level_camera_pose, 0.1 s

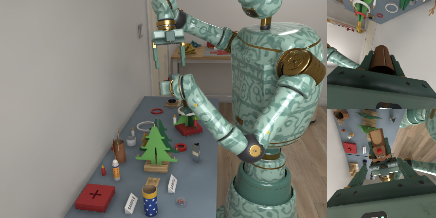R 14 273 1023, 7 96 -28, 97 0 23, 85. L 9 366 1046, -22 30 93, -97 1 -23, 45. Base. Camera 1484, -2 40 92, 100 4 0
R503568506507596472597500523085 L502591512478530593403501477045 B500500500

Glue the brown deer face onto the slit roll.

R504568506 L502591511478530593403500477042 B498497497
